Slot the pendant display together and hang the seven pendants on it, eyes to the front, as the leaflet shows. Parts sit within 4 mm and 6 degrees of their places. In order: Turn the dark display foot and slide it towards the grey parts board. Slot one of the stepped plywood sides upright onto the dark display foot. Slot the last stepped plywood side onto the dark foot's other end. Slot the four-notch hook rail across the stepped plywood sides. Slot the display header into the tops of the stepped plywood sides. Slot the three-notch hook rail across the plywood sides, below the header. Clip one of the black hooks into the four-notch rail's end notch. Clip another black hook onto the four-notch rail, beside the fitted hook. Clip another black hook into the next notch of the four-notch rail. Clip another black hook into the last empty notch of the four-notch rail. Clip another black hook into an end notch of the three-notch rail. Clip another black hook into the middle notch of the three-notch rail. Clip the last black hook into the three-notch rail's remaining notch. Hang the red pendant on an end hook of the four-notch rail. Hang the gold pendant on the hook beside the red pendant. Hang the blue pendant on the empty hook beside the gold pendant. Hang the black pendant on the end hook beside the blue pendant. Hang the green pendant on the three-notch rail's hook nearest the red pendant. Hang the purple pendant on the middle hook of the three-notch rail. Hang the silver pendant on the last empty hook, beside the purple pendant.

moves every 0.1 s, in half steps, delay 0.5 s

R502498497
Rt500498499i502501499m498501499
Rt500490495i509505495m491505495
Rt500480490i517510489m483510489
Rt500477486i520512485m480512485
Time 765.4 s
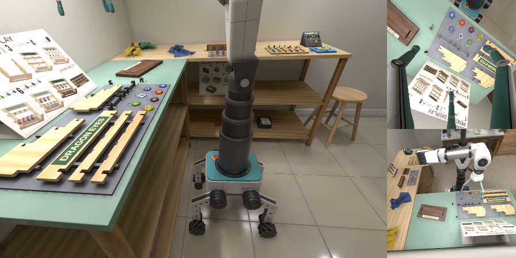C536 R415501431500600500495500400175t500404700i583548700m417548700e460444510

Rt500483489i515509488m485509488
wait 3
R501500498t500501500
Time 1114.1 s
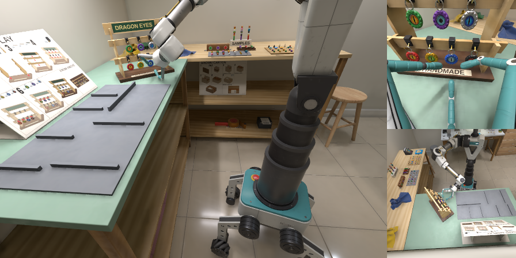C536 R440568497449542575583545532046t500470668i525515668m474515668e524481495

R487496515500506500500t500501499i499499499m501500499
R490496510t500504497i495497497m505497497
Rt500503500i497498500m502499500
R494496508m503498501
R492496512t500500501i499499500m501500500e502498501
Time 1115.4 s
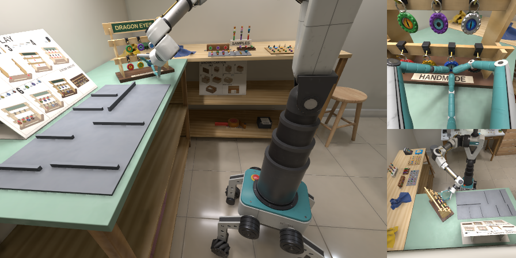C536 R436568503451542576584545529009t500488666i509505666m490506665e523481494

R516496472t500492500i507504500m493504500
R517496471t500487500i511506500m489507500
R517498471t500488500i511506500m489506500
R516498472t500493500i507504500
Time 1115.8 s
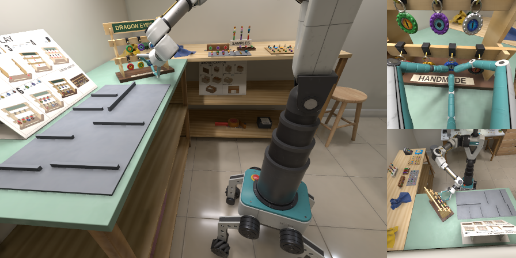C536 R436568503451542576584545528014t500486668i511507668m488506668e523481494

R512498479
hold
hold
hold
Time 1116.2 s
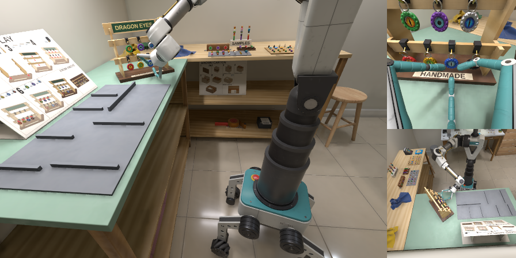C536 R438568499451542576584545529039t500473668i523513668m478513668e523481494

hold
R506488485498496499500
R510476468497490498500t500497503i502501503m498501503
R518456449491480496500t500492518i507504518m493504518
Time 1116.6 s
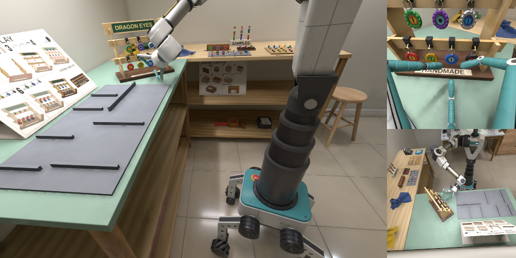C536 R440568497451542576584545529046t500471668i525515668m475514668e522481493

R521440437484474492500t500493527i505503526m495503526
R519418433475478483500i502501519e548424533
R512404436473488476500t500496510i503502511m497502511
R503406439485508483500i503502504m497502504
R499420444502524494500
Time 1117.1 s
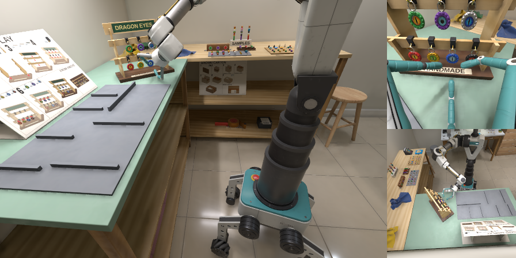C536 R440566493449544573584545531054t500466675i529517675m471517675e524478494

R498442453517526507500
R501460467525520517500
R504474481524510519500
R505484489519504515500
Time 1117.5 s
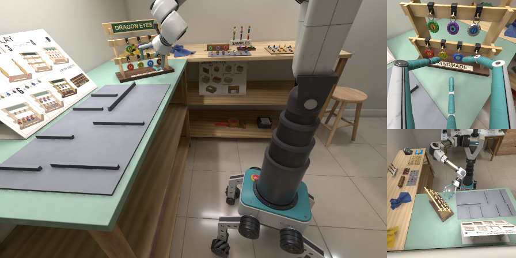C536 R443554483448557563585541533069t500459697i535520697m465520697e529467497

R503490495
R502494497505500506500
hold
hold
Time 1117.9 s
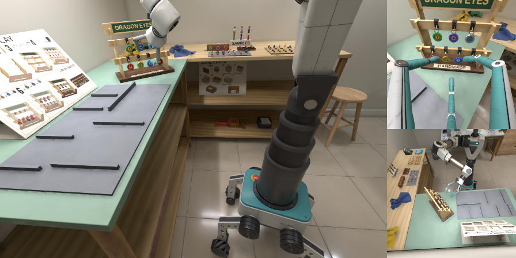C536 R443546478453548574586543527069t500459697i536520697m465520697e521465488

hold
hold
hold
hold
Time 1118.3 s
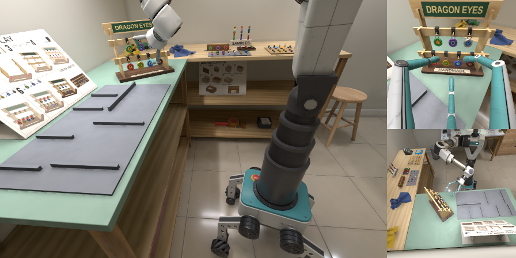C536 R443544478451543576584545529069t500459697i536520697m465520697e520465486

hold
Rt500506485i495497485m504498485
Rt500511471i491495471m509495471
Rt500511475i491495475m509495475
Rt500510487i492496487m508495487
Rt500510497i492495497m508495497
Rt500511499i490494499m509495499
Rt500501499i499499499m502499499
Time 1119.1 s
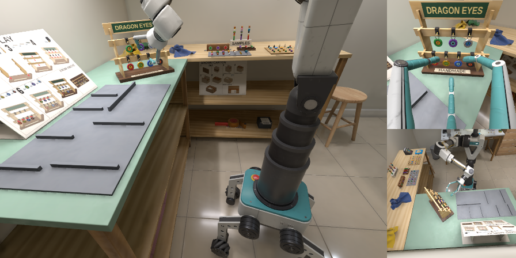C536 R443544478451542576584546529058t500464687i530517687m469518687e520465486

Rt500505497i494497497m506496497
Rt500504500i496498500m504498500
Rt500503501i497498501
Rt500499502i501501502m499501502
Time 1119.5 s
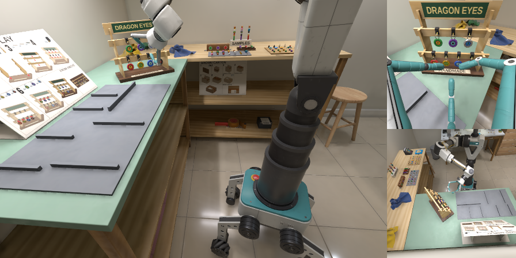C536 R443544478451542576584546529031t500479667i519511668m481511668e520465486

Rt500504498i495497498m505497498
Rt500502500i499499500m501499500
Rt500503499i496498498m504498498
Rt500499501i502501501m498501501
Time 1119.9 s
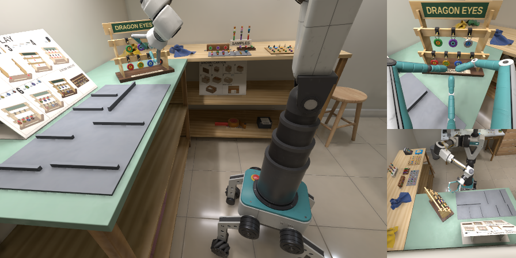C536 R443544478451542576584546529017t500485666i513507666m487507666e520465486

Rt500499501
Rt500499501
hold
hold
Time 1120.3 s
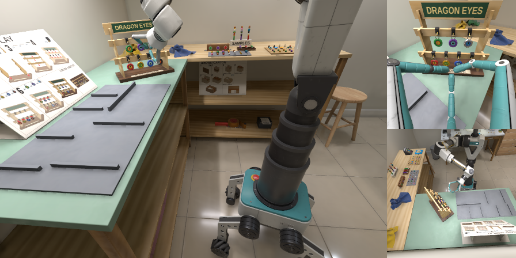C536 R443544478451542576584546529011t500487666i510506666m490506666e520465486

R503498502498494496500
R504496505495486494500
R508492513487476491500
R509490518480464486500
R512488525472450484500e624470609
R516488530467440480500e657478624
R518486534462430481500e686496629
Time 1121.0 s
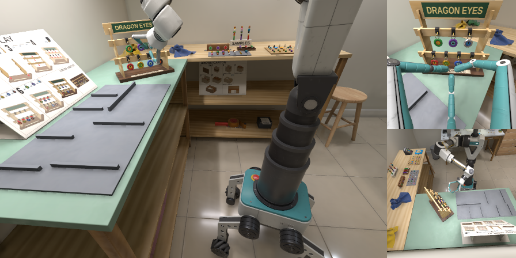C536 R443545478450543575584545530015t500486667i512507667m488507667e521465487

R521488533460426485500e700516622
R520488531458426491500e695536604
R520492528459428496500e675548581
R515492525461436505500
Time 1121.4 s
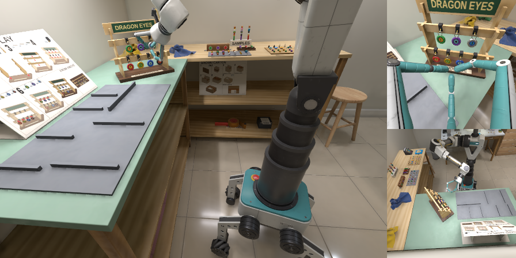C536 R443545481441554560581543541015t500486667i512507667m488507667e537460502

R510496521462446513500
R506498519465454520500
R505502521467462524500e589612529
R503508521472476527500e570608521
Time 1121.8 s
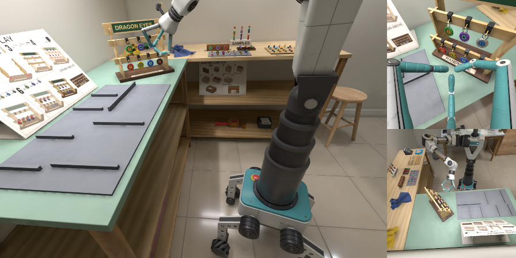C536 R446545484432570522566546560015t500486667i512507667m488507667e566463519

R499514519477490530500e559594513
R499520512481500531500
R499522504483504532500
R502528504486512531500
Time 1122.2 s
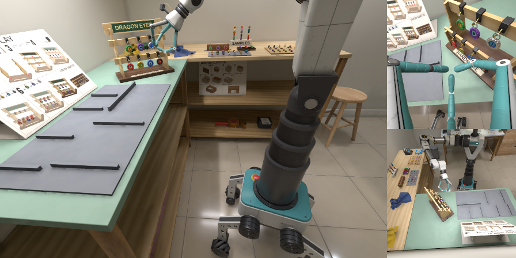C536 R448545484428568486544561566015t500486667i512507667m488507667e582475525

R502530504493524532500
R505530503497536532500e504512501
R507526497504546529500e481500499
R508532503513560521500e458510498
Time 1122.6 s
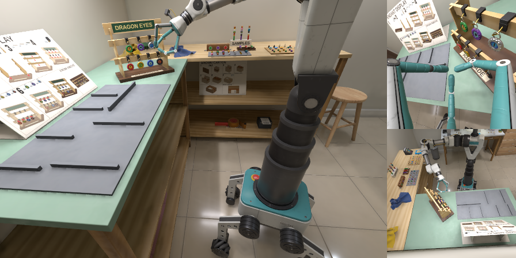C536 R447547486420553473530575559015t500486667i512507667m488507667e590488527

R510540517519572508500e432526493
R513548531528580490500e410538487
R514552533533582476500e388550479
R514550533536580464500e363544467
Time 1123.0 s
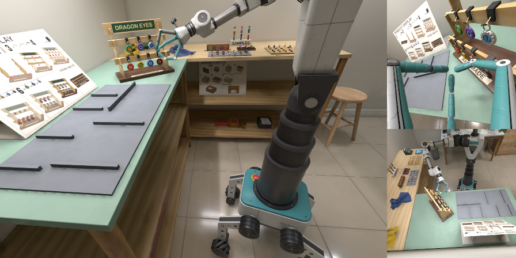C536 R446551488409538481523582552015t500486667i512507667m488507667e591492527

R512548528537576460500
R509540523534570460500
R506530519532562464500
R502522516527552470500
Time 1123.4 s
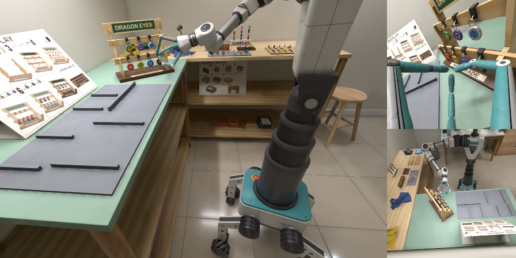C536 R447556493407533518538579549015t500486667i512507667m488507667e579496525

R496514517522540479500
R490508522515526486500
R484502530
R481498531
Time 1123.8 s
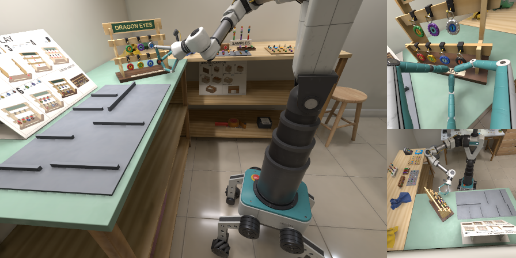C536 R450565501430543557570559541015t500486667i512507667m488507667e557501518

R484496528
R486496520
R490496515
hold
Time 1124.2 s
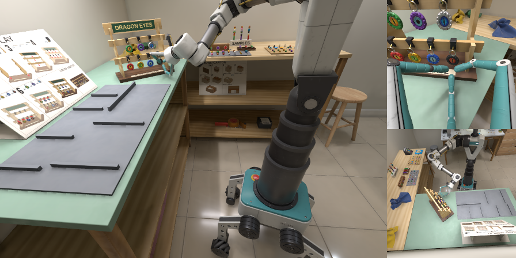C536 R450568505449543574583546531015t500486667i512507667m488507667e545503512

R500496500
R504498491i500500501
R510498482500500500500
R516498472
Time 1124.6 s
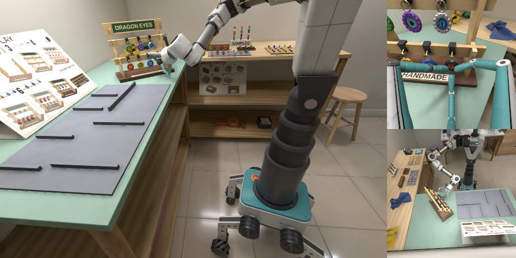C536 R448568509450543576584545530015t500486667i512507667m488507667e545503512

R521496466
R522496464
R521496466
hold
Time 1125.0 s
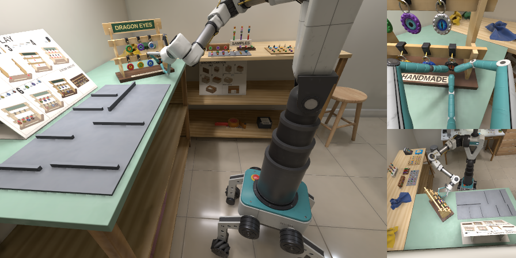C536 R448568510451543576584545530015t500486667i512507667m488507667e545503512

R510498485
hold
hold
hold
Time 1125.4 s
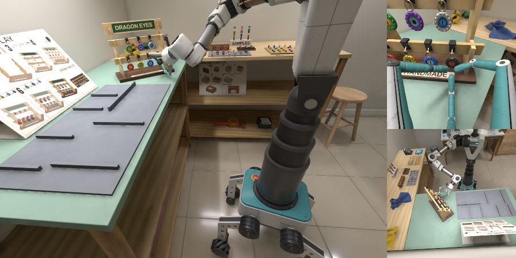C536 R450568505450543576584545530015t500486667i512507668m488507667e545504511

R500496500
R492496512500498500500
R484496523
R481498531500496500500
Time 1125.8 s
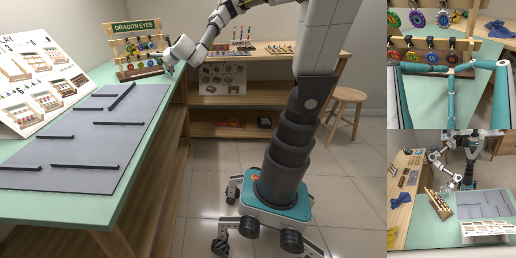C536 R452568503450543576584545530015t500486667i512507668m488507667e544504511

R483498529
R484498523
R486496520
R490496515
R492496512
